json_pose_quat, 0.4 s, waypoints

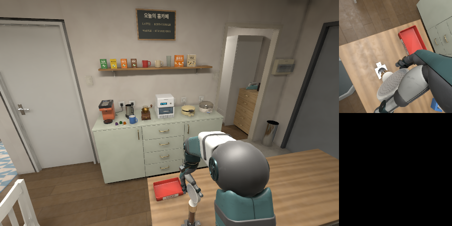R 483 -66 249, -55 -24 -80, 74 31 -60, 96, tips 15 -13 123, 21 106 124, 4 107 125. Base. Camera 30 151 856, 90 -21 -39, -23 -97 0
{"arm": {"position": [0.483, -0.066, 0.249], "rotation": [0.174, -0.523, -0.791, 0.264], "gripper": 0.096, "thumb": [0.015, -0.013, 0.123], "index": [0.021, 0.106, 0.124], "middle": [0.004, 0.107, 0.125]}, "base": [0.000, 0.000, 0.000]}

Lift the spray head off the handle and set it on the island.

{"arm": {"position": [0.483, -0.066, 0.248], "rotation": [0.179, -0.538, -0.781, 0.261], "gripper": 0.087, "thumb": [0.015, -0.002, 0.124], "index": [0.021, 0.098, 0.125], "middle": [0.004, 0.097, 0.125]}}
